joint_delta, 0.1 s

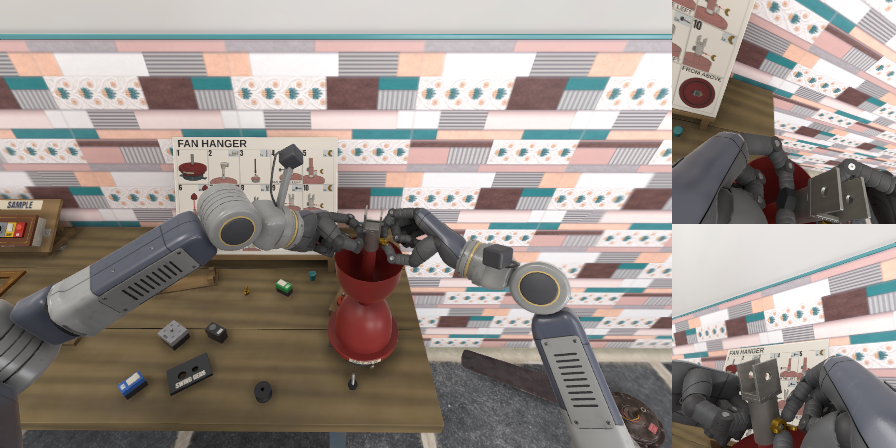R joints 48 38 -48 106 78 -51 14, 530 -75 1042, 18 87 -47, 86 9 50, 1, tips 16 34 106, 18 58 108, 6 43 72, -10 40 64, -21 39 58. L joints 34 79 -72 97 76 -53 97, 530 -48 1039, -11 -89 -44, -93 -6 36, 3, tips 17 -33 106, 27 -58 108, 6 -45 63, -10 -43 56, -22 -42 51. Torso joints 502. Base. Head 0 36. Camera 121 -1 1379, 81 0 -59, 0 -100 0

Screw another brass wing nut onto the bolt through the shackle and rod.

R467608515480450362775499t502504498i501496499m500500499r500501498l500500498 L528453462572295594511497t504491496i495512492m500500500r500500500l500500500 B500500500
